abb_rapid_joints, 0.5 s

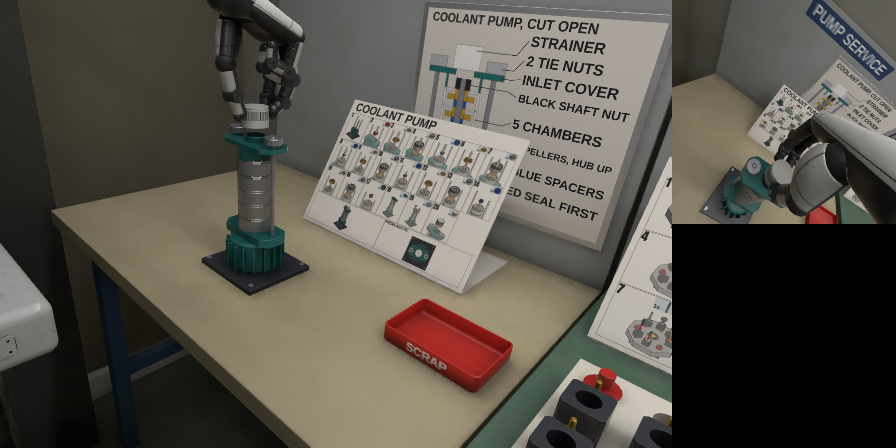R joints 16 -15 119 0 48 -35, 533 -78 299, 0 -1 -100, 100 -1 0, 34, tips 21 36 177, 34 91 179, 8 92 178, -14 61 79, -31 59 72. Torso joints 437. Base. Camera 46 -711 457, 68 61 -41, 69 -72 7
MoveAbsJ [15.7,-15.2,118.6,0.4,48.0,-35.0], vmax, fine, tool0;
g_MoveTo 34.4;
Set_thumb [21.0,36.1,176.6];
Set_index [34.1,91.2,178.7];
Set_middle [8.1,92.4,177.6];
Set_ring [-14.0,61.2,79.2];
Set_little [-31.1,59.2,72.2];
Set_torso [437.0];
Set_base [0.0,0.0,0.0];

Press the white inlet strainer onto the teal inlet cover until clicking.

MoveAbsJ [16.2,-15.1,119.3,2.1,47.2,-36.0], vmax, fine, tool0;
g_MoveTo 19.5;
Set_thumb [24.2,68.4,166.8];
Set_index [31.0,72.3,172.7];
Set_middle [7.8,77.7,171.8];
Set_ring [-14.3,60.8,79.0];
Set_little [-30.6,59.2,72.2];
